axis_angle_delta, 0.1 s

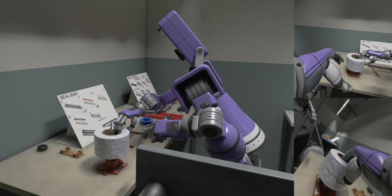R 395 237 145, 25 47 -85, 42 73 53, 44, tips 14 16 124, 24 75 125, 7 74 126, -10 43 56. L 199 403 214, 37 -59 -72, -93 -28 -24, 81, tips 15 1 124, 24 -95 126, 6 -95 125, -10 -40 66. Base. Camera 58 1175 533, 23 -95 -22, -97 -24 2

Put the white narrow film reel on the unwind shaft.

right position: -0.1 0.0 0.0; rotation: 0.75 -0.65 0.13 0.2; gripper: 5.4; thumb: 0.0 -0.6 0.0; index: 0.0 0.7 0.0; middle: 0.0 0.7 0.0; ring: 0.0 -0.1 0.3
left position: 0.0 0.0 0.0; thumb: 0.0 0.0 0.0; index: 0.0 0.0 0.0; middle: 0.0 -0.1 0.0; ring: 0.0 0.0 0.0
base: 0.0 0.0 0.0
